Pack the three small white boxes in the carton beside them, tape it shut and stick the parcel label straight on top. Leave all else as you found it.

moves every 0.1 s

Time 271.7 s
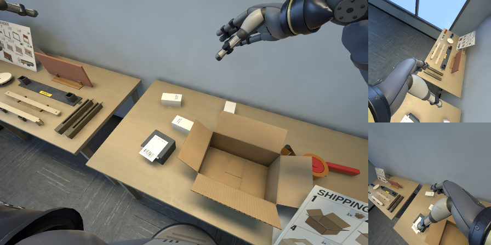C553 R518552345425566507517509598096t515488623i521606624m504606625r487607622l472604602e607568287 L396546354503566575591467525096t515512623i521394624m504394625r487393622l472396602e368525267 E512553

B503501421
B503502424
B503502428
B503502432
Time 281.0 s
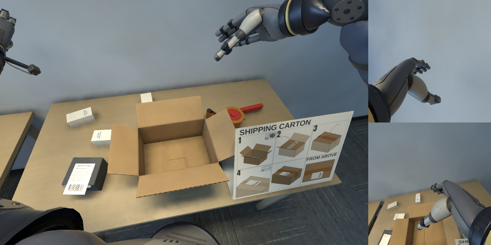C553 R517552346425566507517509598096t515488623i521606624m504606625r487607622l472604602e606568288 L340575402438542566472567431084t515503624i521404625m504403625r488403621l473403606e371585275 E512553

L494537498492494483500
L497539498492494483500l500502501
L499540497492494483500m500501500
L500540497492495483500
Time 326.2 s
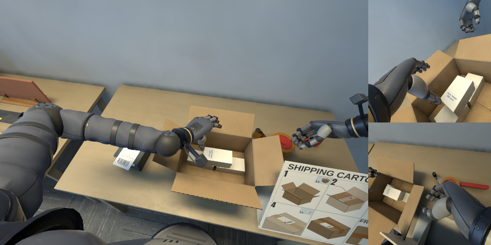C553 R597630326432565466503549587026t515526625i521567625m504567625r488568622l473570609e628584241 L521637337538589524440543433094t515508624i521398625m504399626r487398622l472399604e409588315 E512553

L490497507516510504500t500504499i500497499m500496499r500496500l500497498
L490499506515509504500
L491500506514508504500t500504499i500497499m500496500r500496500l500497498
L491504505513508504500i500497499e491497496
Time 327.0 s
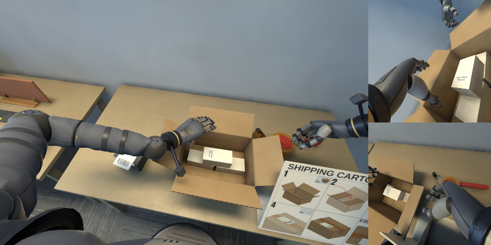C553 R597630326432565466503549587026t515526625i521567625m504567625r488568622l473570609e628584241 L513644342537581545425555463096t515512623i521394624m504394625r487393622l473399604e402589311 E512553

L490528502
L486518502
L482506503
L479501504e485492493
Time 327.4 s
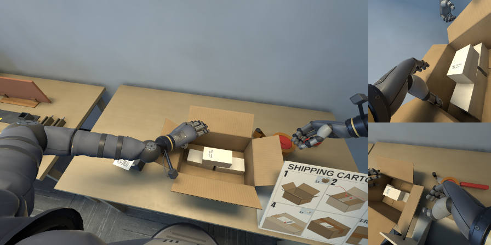C553 R597630326432565466503549587026t515526625i521567625m504567625r488568622l473570609e628584241 L507651343537581545425555463096t516511623i521394624m504394625r487393622l473399604e398593305 E512553

L478500504
L477500505
L477500504t498502499
L478500504
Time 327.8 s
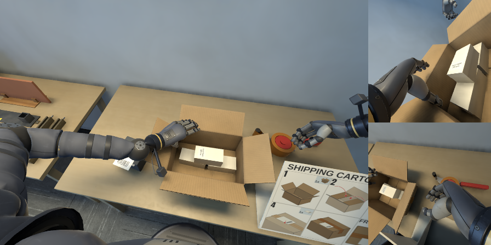C553 R597630326432565466503549587026t515526625i521567625m504567625r488568622l473570609e628584241 L497651344537581545425555463096t517511623i521394624m504394625r487393622l473399604e391590301 E512553

L480500504t497502499
L487500503t497503499
hold
hold
hold
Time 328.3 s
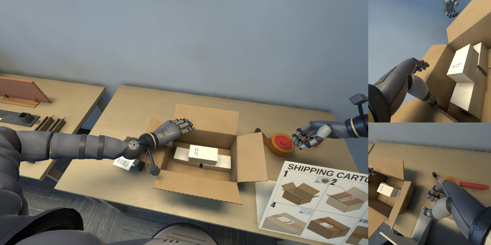C553 R597630326432565466503549587026t515526625i521567625m504567625r488568622l473570609e628584241 L493651345537581545425555463096t515513623i521394624m504394625r487393622l473399604e387589298 E512553

hold
Re503492500
Re506485501 Lt498500500
Re506482501
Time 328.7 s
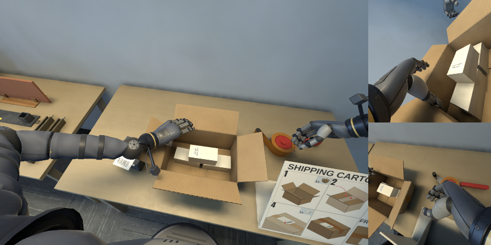C553 R597630326432565466503549587026t515526625i521567625m504567625r488568622l473570609e630581241 L493651345537581545425555463096t514513623i521394624m504394625r487393622l473399604e387589298 E512553

Re505483502
Re505482502 Lt499499500
Re504484503 L499500500
Re503486503
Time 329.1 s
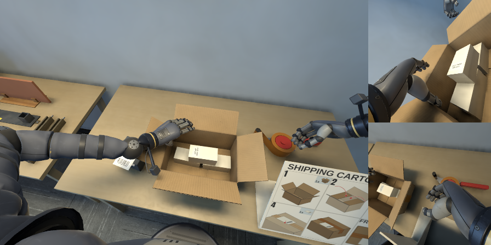C553 R597630326432565466503549587026t515526625i521567625m504567625r488568622l473570609e632574242 L493651345537581545425555463096t514510623i521394624m504394625r487393622l473398604e387589298 E512553

Re503485503 Lt500502499
Re503484503
Re502485503 Lt500503499
Re501487504
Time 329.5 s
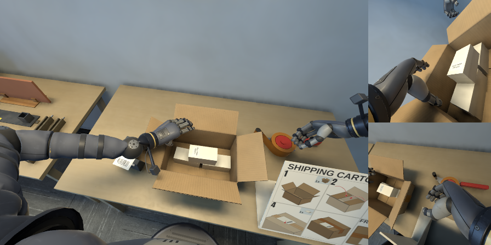C553 R597630326432565466503549587026t515526625i521567625m504567625r488568622l473570609e633567244 L493651345537581545425555463096t515511623i521394624m504394625r487393622l473398604e387589298 E512553

Re501487504 Lt500503498
Re501488504
hold
Lt499500500
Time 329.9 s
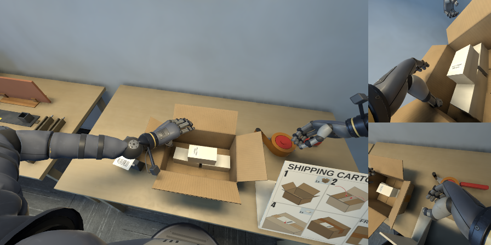C553 R597630326432565466503549587026t515526625i521567625m504567625r488568622l473570609e633562245 L493651345537581545425555463096t516511622i521394624m504394625r487393622l473398604e387589298 E512553

Lt499499501
Lt499497501
Lt499496501
Lt499501500
Lt500504500
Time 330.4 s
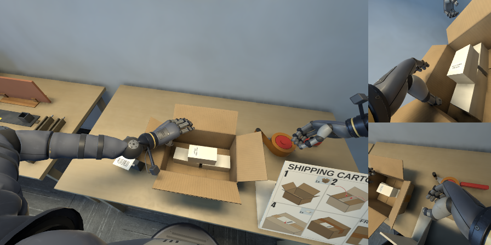C553 R597630326432565466504549587026t515526625i521567625m504567625r488568622l473570609e633562245 L493651345537581545425555463096t515509623i521394624m504394625r487393622l473398603e387589298 E512553

hold
hold
hold
hold
R483503503498501499500 L504483499
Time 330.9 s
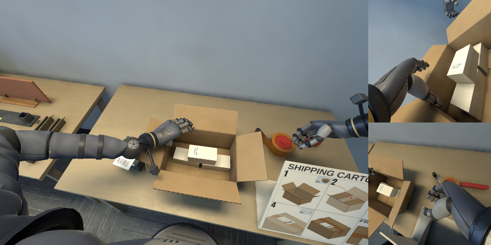C553 R597630326432565466504549587026t515526625i521567625m504567625r488568622l473570609e633563245 L493651345537581545425555463096t515512623i521394624m504394625r487393622l473398603e387589298 E512553

R468505507496503498500 L507467498e498478511
R464503511497507497500 L505460498500503500500e495472510
R470500512498510496500 L502461498501506499500e491475503
R483500506499507497500 L497461497501510497500e485479494
